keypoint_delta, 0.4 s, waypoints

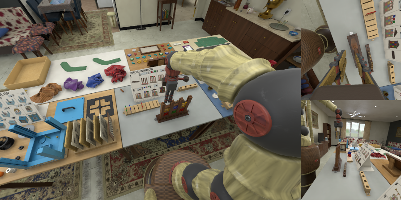R 111 589 440, 0 100 0, -5 0 100, 28. Base. Camera 915, 0 81 58, 100 0 0

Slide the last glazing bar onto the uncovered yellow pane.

R499500499501500502501500502 B478591438
